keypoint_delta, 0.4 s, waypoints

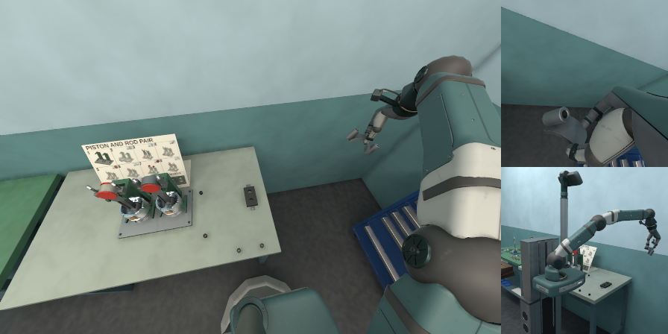R 390 403 401, -16 96 -21, 46 26 85, 17, tips 16 24 124, 15 68 126, 6 45 63. Base. Head 79 55. Camera 841, 0 82 57, 100 0 0

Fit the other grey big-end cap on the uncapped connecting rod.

R499499500507503512493495486t501519495i503481494m500500500 B433500500
